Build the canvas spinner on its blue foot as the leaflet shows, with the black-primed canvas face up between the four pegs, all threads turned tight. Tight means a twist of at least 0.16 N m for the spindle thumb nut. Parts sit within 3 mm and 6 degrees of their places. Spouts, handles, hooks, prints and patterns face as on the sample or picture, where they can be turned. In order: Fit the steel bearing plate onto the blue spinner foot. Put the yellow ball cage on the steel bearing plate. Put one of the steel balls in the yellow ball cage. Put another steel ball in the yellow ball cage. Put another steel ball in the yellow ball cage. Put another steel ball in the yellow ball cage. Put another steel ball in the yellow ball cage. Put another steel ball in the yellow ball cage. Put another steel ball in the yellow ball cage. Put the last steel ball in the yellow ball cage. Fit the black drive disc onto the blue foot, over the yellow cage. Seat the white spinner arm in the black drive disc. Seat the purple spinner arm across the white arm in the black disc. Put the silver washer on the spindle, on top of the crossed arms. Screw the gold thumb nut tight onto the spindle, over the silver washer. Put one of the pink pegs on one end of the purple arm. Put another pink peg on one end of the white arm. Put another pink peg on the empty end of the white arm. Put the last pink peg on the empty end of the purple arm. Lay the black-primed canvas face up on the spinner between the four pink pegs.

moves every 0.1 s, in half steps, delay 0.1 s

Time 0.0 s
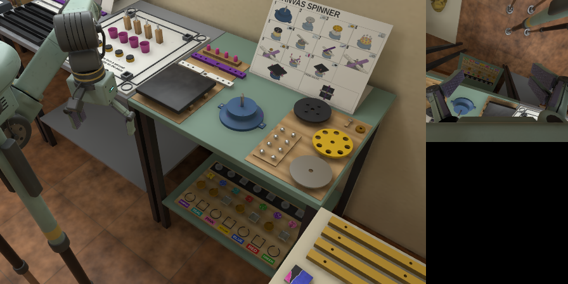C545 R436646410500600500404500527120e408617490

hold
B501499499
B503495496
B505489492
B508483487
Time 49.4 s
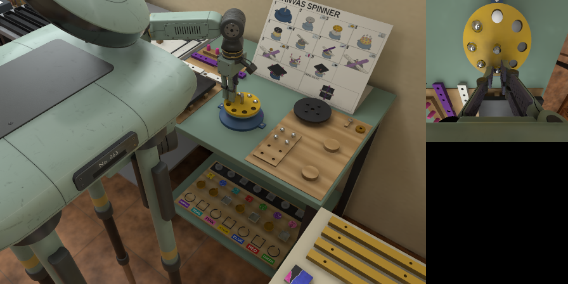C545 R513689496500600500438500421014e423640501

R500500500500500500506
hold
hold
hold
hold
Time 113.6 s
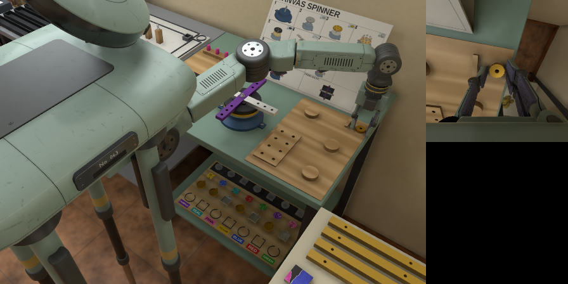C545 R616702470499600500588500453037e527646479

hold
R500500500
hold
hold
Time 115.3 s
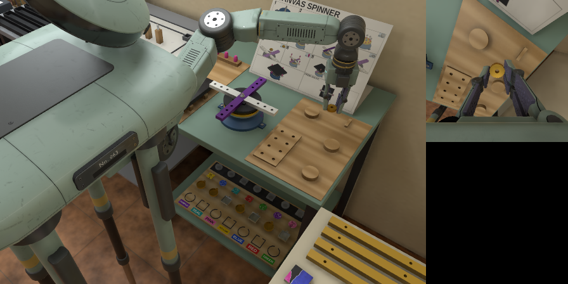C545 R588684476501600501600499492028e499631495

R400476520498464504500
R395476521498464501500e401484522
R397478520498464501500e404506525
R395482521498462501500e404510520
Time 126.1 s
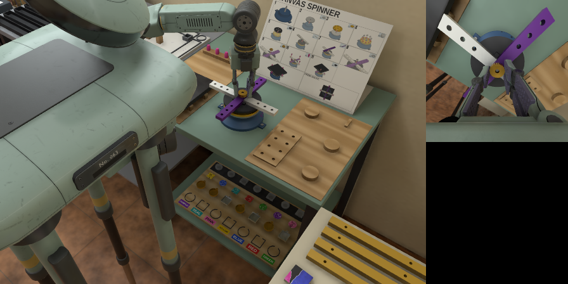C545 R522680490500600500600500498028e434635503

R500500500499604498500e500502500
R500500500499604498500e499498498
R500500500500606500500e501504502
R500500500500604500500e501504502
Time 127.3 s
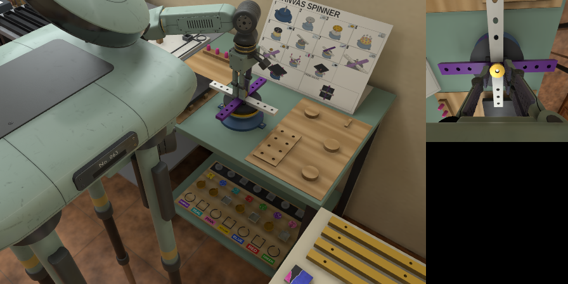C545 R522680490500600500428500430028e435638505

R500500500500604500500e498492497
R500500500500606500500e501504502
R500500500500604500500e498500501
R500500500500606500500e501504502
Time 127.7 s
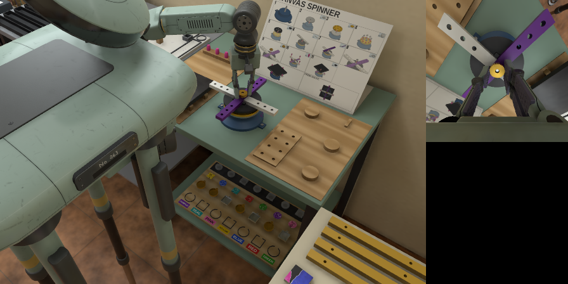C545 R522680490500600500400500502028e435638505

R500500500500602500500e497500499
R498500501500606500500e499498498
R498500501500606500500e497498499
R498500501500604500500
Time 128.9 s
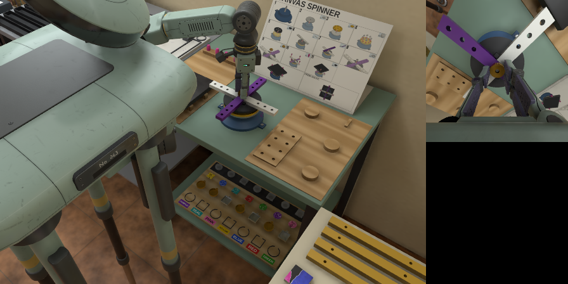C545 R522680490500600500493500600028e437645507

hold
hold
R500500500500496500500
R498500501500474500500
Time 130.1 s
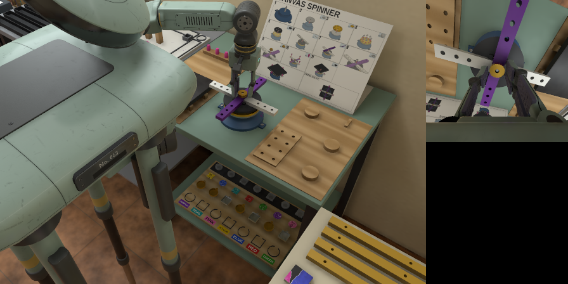C545 R522681490500600500403500526036e433630501

R500500500500394500500e500500500
R500500500500394500500e501504502
R500500500500396500500e501494497
R500500500500394500500e500500500
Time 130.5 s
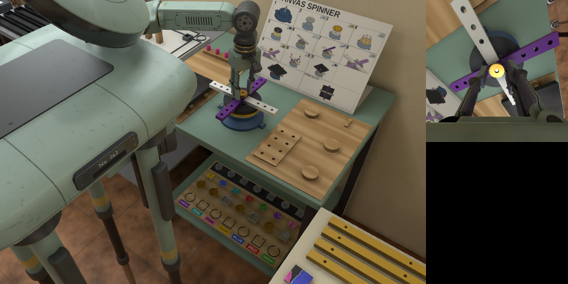C545 R522680490500600500414500450036e433630501

R500500500500394500500e499498498
R500500500500396500500e500500500
R500500500500394500500e501504502
R500500500500394500500e500500500
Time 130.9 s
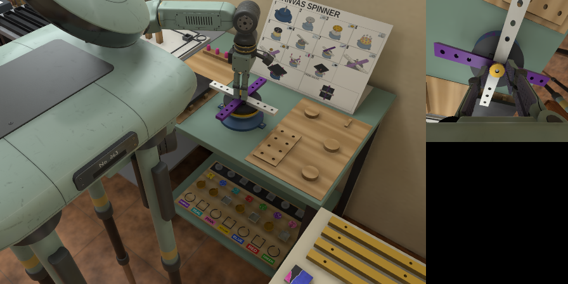C545 R522680490500600500476500403036e433629501

R500500500500398500500e501504502
R500500500500396500500e501502502
R500500500500394500500e501502502
R500500500500396500500e498492497
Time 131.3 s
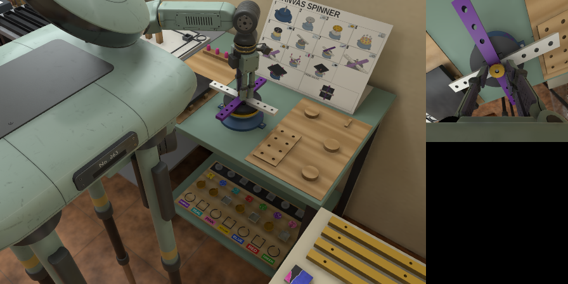C545 R522681490500600500552500414036e433630501

R500500500500396500500e499496498
R500500500500394500500e501504502
R500500500500396500500e500500500
R500500500498396501500e501504502
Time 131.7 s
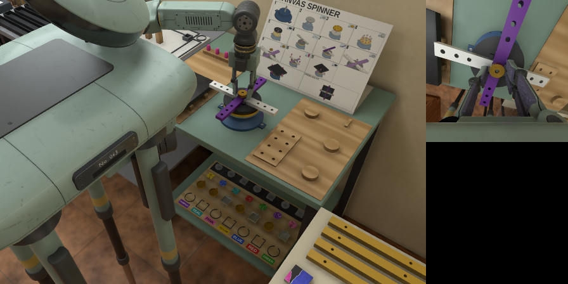C545 R522681490500600500597500476036e432630501

R500500500498398501500e502498499
R500500500500412500500e502508503
R500498500500432500500e501504502
R500500500500460500500
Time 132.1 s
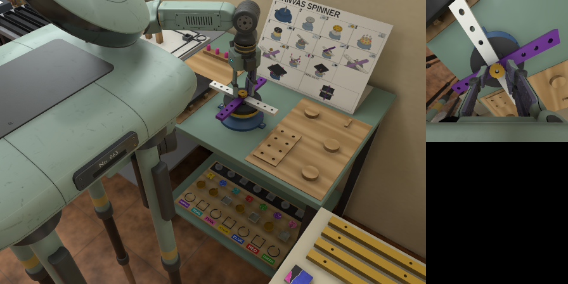C545 R522680490500600499590500543036e433630501

R500500500
hold
hold
R500500500500500500482
hold
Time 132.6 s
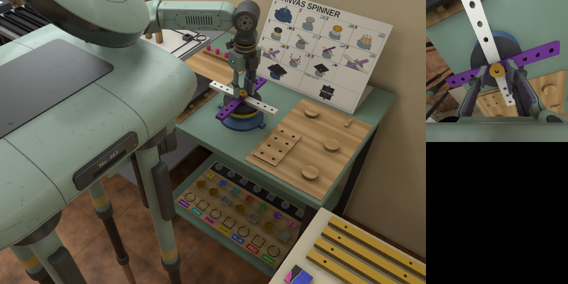C545 R522680490500600499584500554036e433630501

hold
hold
hold
hold
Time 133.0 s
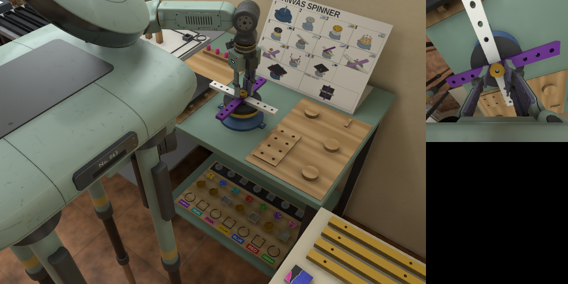C545 R522680490500600499584500554028e432629501

R500500500500506500500
R500500500500526500500
R500500500500552500500
R500500500500580500500
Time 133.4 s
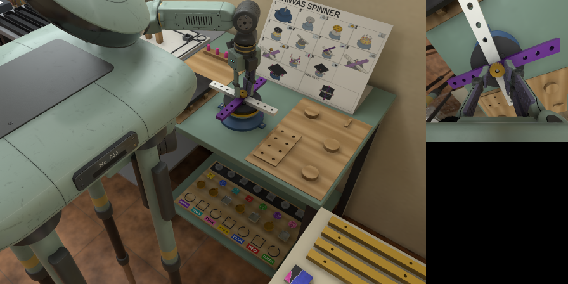C545 R522680490500600499589500547028e433630501

R500500500500596500500
R500500500499604498500e505528511
R500500500499604498500e504518507
R500500500500604500500e498502501
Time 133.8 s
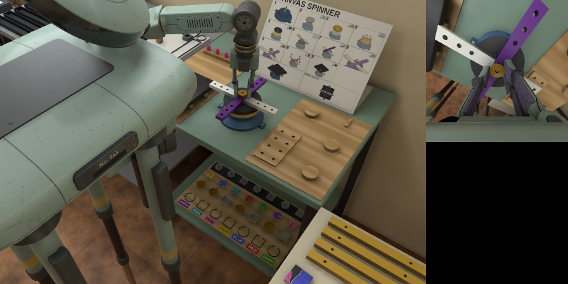C545 R522680490500600499598500481028e434637504

R500500500499606498500e501506502
R500500500499606498500e497500499
R500500500499606498500e500502500
R500500500499604498500e496498498
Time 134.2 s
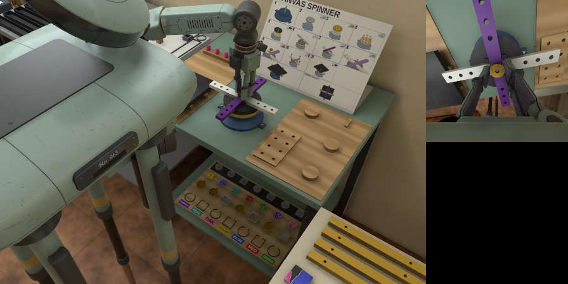C545 R522680490499600500556500417028e435638505

R500502500499606498500e500504500
R500502500499604498500e500502500
R500502500500606500500e499496498
R500502500500604500500e500500500
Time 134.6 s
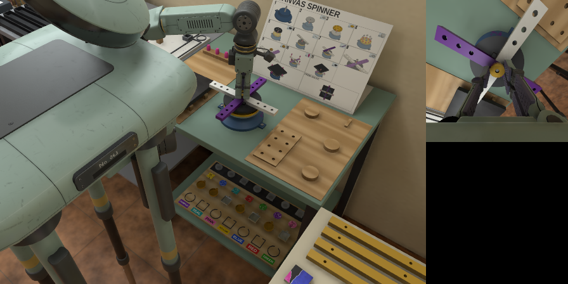C545 R522680490500600500480500402028e435638505

R500502500500606500500e500500500
R499502498500606500500e501504502
R499502498500606500500e498504501
R500502500500604500500e501506502
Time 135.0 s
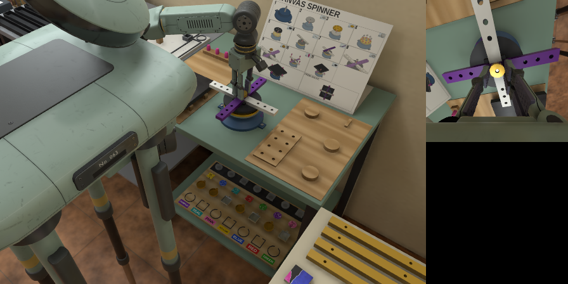C545 R522681490500600500416500445028e435638505

R500502500500604500500e498492497
R500502500500604500500e501504502
R500502500500604500500e498502501
R498502501500604500500e501508502
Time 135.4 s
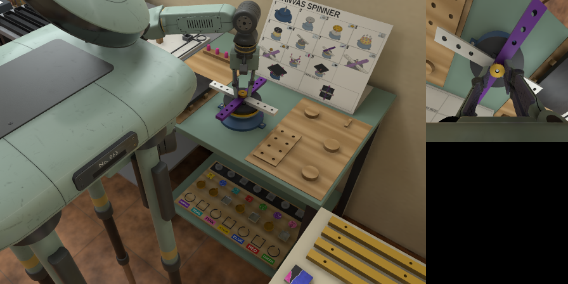C545 R522681490500600500402500521028e435638505

R498502501500604500500e497500499
R498502501500606500500e502510503
R500502500500604500500e505522508
R500502500500586500500e501506502
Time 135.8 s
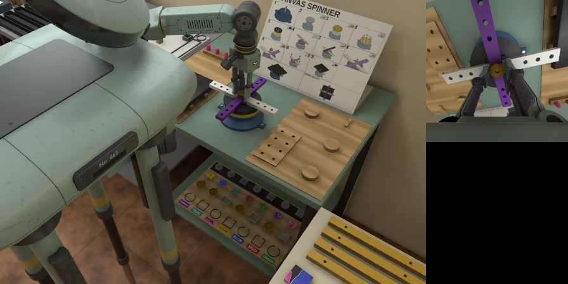C545 R522681490500600500446500584028e435639505

R500502500500568500500e497498499
R498502501500540500500
hold
hold
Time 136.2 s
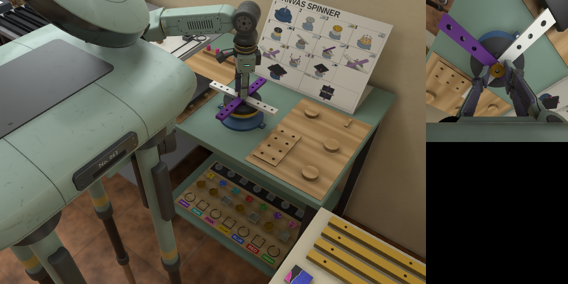C545 R522681490500600500493500600028e435640506

hold
R500502500500498500510
R500502500500498500508
hold
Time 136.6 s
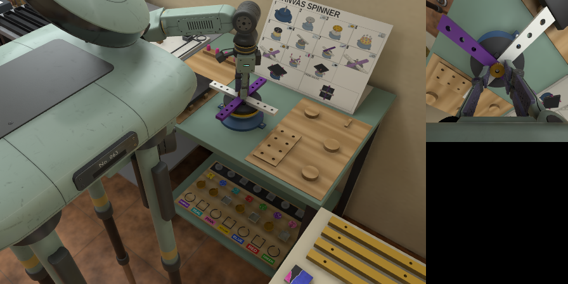C545 R522681490500600500493500600029e435640506

hold
R500498500500486500500
R501498502500460500500
R501500502500434500500
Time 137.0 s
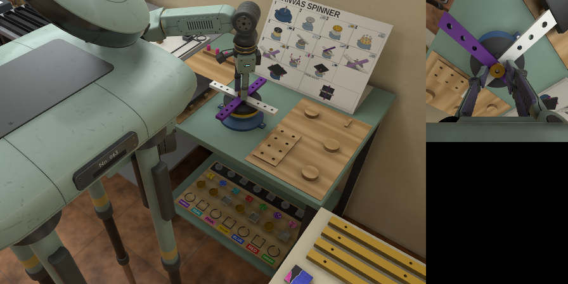C545 R522681490500600500485500599036e435640505

R500500500498412501500e487458482
R499500498498400501500
R500500500500394500500e491462482
R500500500500392500500e494482490
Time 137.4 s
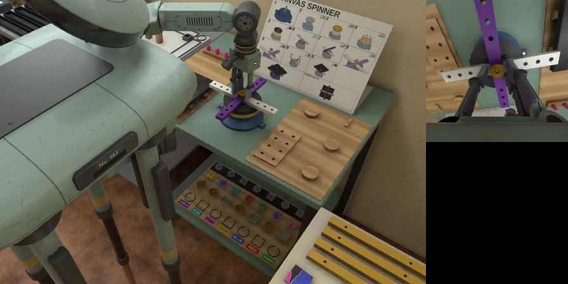C545 R522681490500600499426500568036e433632502

R500500500500394500500e498502501
R500500500500392500500e500500500
R500500500500394500500e501504502
R500500500500396500500e501504502
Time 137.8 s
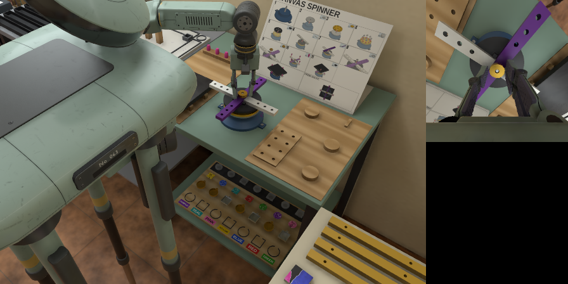C545 R522681490500600499400500494036e433629501

R500500500500392500500e500500500
R500500500500394500500e501504502
R500500500500394500500e500500500
R500500500500394500500e501504502
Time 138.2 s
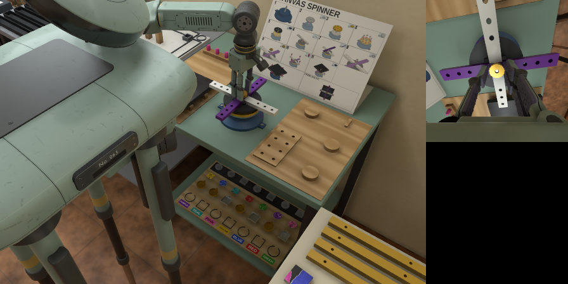C545 R522681490500600499435500424036e432630501

R500500500501394502500e500490496
R500500500500392500500e501496497
R500498500500396500500e500502500
R500500500500394500500e500500500
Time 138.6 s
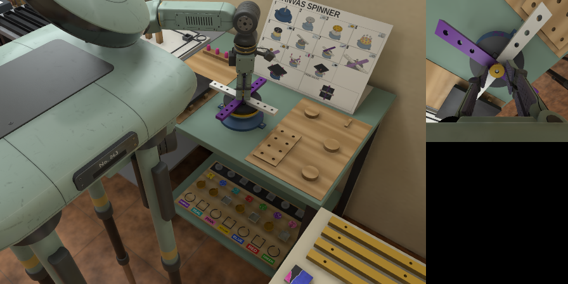C545 R522681490500600500509500400036e432629501

R500500500500394500500e501504502
R500500500500392500500e500500500
R500500500498392501500e501502502
R500500500498394501500e501502502
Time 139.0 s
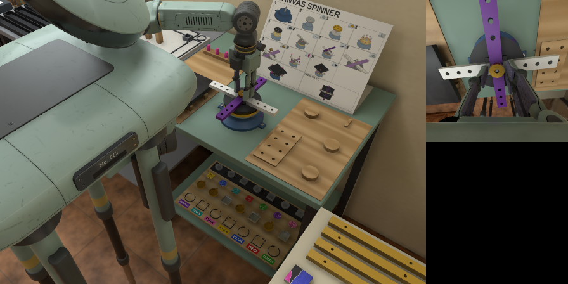C545 R522681490500600500578500437036e433630501

R500500500500394500500e500500500
R500500500500394500500e501504502
R500500500500394500500e502498499
R500500500500406500500e502508503
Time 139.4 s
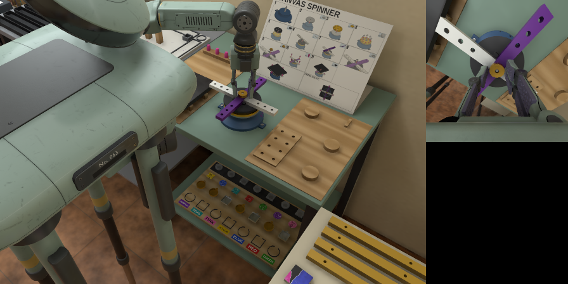C545 R522681490500600499599500512036e432630501

R500500500501422502500e501502502
R500500500500448500500
R500500500500476500500
hold
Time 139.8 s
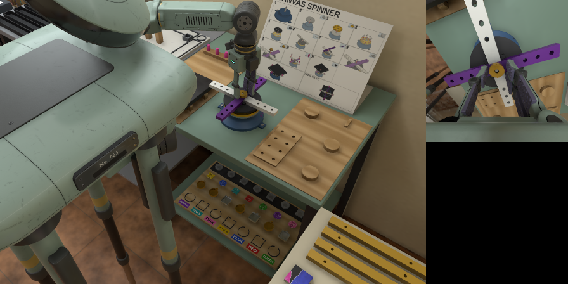C545 R522681490500600500581500559036e432630501

hold
R500500500500500500482
hold
hold
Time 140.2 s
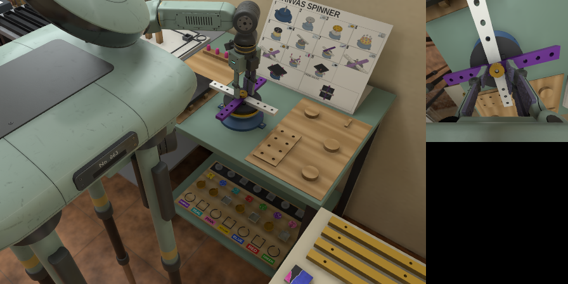C545 R522681490500600500580500559033e432629501

hold
hold
hold
R500500500500506500500
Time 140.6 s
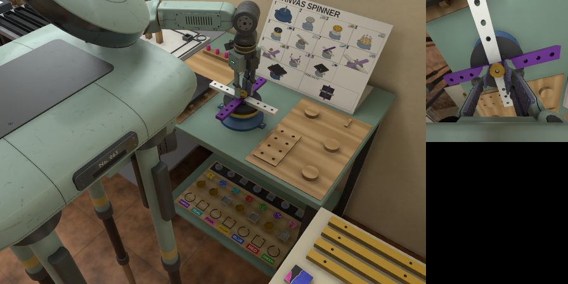C545 R522681490500600500581500559028e432629501

R500500500500528500500
R500500500500554500500
R500500500500580500500
R500500500500596500500
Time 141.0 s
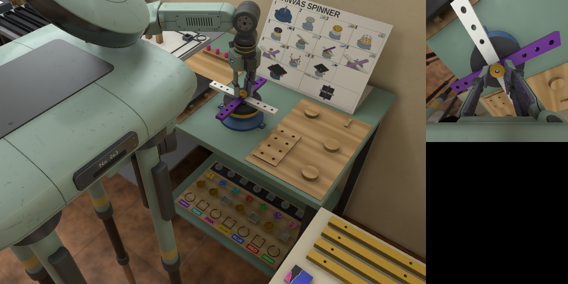C545 R522681490500600500594500534028e433632502

R500500500499604498500e508532514
R500500500499604498500e504518507
R500500500500606500500e501504502
R500500500500606500500e501504502
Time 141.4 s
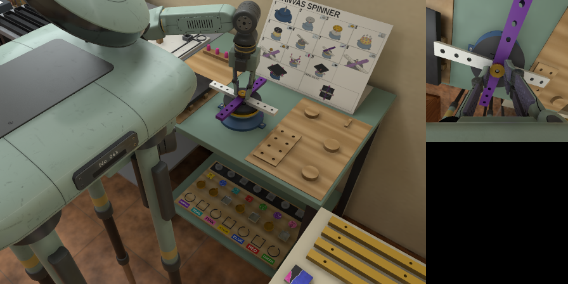C545 R522681490500600500591500459028e435638505

R500500500499608498500e498494497
R500500500499606498500
R500500500499608498500e500502500
R500500500499606498500e499498498
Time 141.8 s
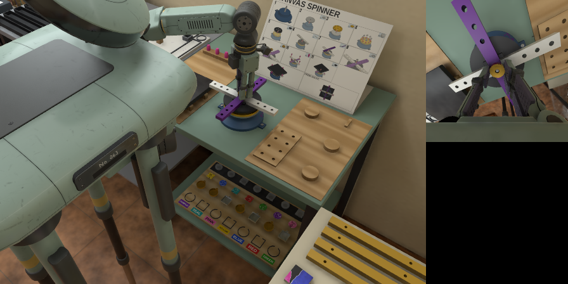C545 R522681490500600500533500406028e435639505

R500500500500606500500e496494498
R500500500500608500500e501504502
R500500500500606500500e500500500
R500500500500604500500e496494498
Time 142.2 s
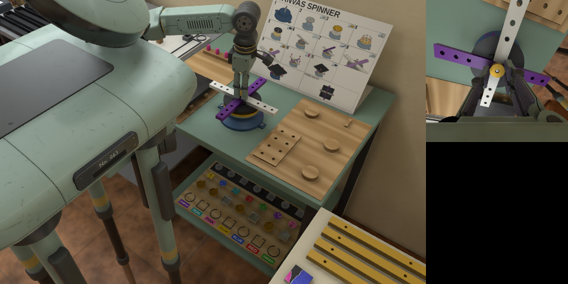C545 R522681490500600500456500410028e435638505

R500500500500608500500e500500500
R500500500500608500500e500500500
R500500500500606500500e501504502
R500500500500606500500e498502501
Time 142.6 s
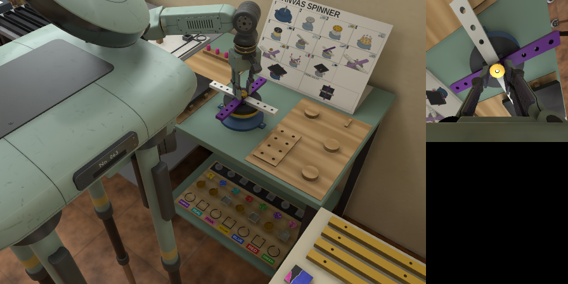C545 R522681490500600500405500470028e435638505

R500500500500606500500e501504502
R500500500500606500500e496494498
R500500500500604500500e498504501
R498500501500608500500e497500499
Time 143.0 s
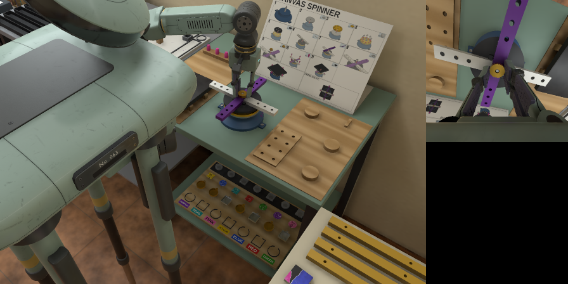C545 R522681490500600500411500546028e435638505

R498500501500606500500e499508503
R498500501500604500500e504518507
R500500500500590500500e501504502
R500500500500568500500e497498499
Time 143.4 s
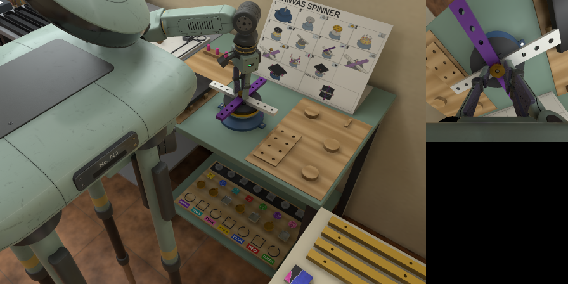C545 R522681490500600500469500595028e435640506

R500500500500538500500
hold
hold
R500500500500500500510
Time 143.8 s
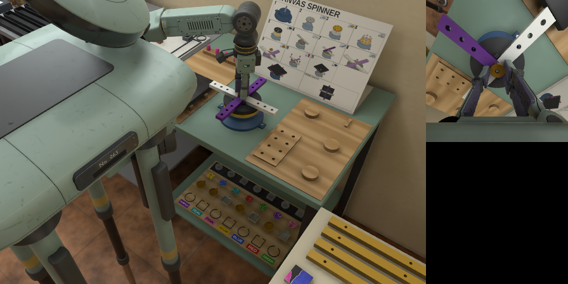C545 R522681490500600500493500600028e435640506

R500500500500500500508
hold
hold
R500500500500496500500
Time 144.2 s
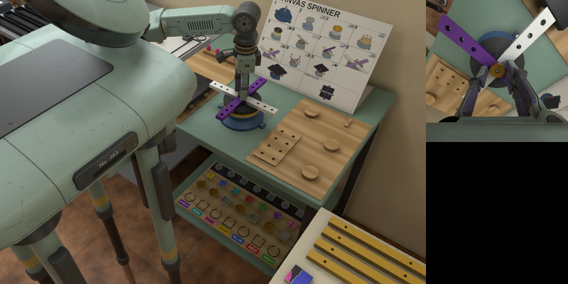C545 R522681490500600500493500600036e435640506

R500500500500474500500
R500500500500446500500
R498500501500420500500
R500500500500402500500e484452479
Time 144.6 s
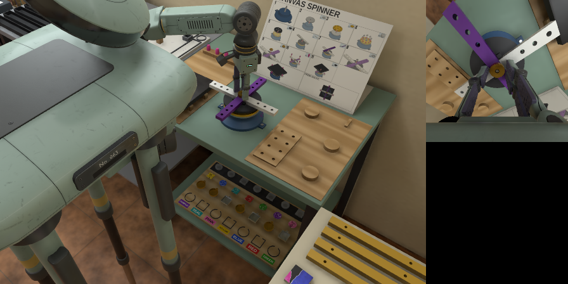C545 R522681490500600500466500594036e435638505

R500500500500394500500
R500498500500392500500e494474487
R500500500499394498500e498496497
R500500500499392498500e500502500
